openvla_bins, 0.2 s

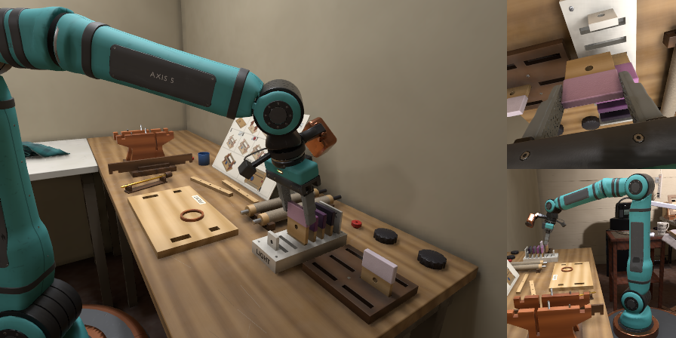R 93 87 611, 22 87 44, -54 -27 80, 61. Camera 386, 2 -95 -31

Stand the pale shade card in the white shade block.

122 132 138 127 128 128 121
